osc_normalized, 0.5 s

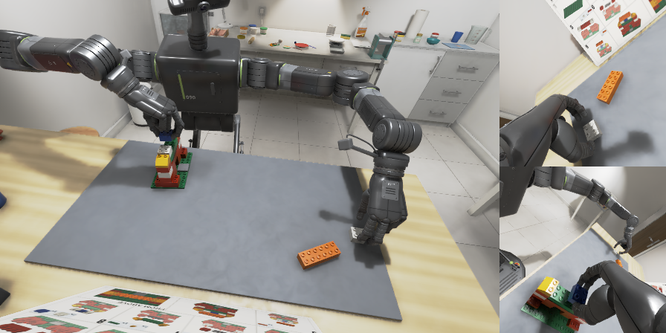R 430 -43 149, 0 0 -100, -3 100 0, 27, tips 15 26 124, 24 68 125, 6 68 125, -10 43 56, -22 42 51. L 648 467 55, -1 0 -100, -99 16 1, 44, tips 15 -17 124, 24 -76 125, 6 -77 125, -10 -41 66, -21 -39 59. Base. Camera 965 172 525, -74 3 -68, -1 100 5

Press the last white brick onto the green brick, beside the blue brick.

[-0.001, 0.003, -0.002, 0.010, 0.001, 0.001, 0.75, 0.000, 0.000, 0.000, 0.000, 0.000, 0.000, 0.000, 0.000, 0.000, 0.000, 0.000, 0.000, 0.000, 0.000, 0.000, 0.007, 0.005, -0.006, -0.010, -0.011, 0.004, 0.07, 0.000, 0.000, 0.000, 0.000, 0.000, 0.000, 0.000, 0.000, 0.000, 0.000, 0.000, 0.000, 0.000, 0.000, 0.000, 0.000, 0.000, 0.000]
